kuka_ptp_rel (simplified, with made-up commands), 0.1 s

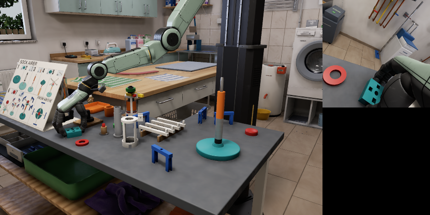R joints 2 29 47 2 -39 -4, 756 -1 20, 0 0 -100, 100 0 0, 51, tips 20 20 149, 30 90 150, 8 90 150, -14 49 74. Torso joints 787. Base. Camera 906 1022 402, -46 -84 -28, -88 48 0

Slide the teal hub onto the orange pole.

PTP_REL {A1 0.00, A2 -0.14, A3 0.54, A4 -0.02, A5 -0.40, A6 0.02}
GRIP(36.3)
SET_ring({ring_x 0.0, ring_y 1.1, ring_z -1.8})
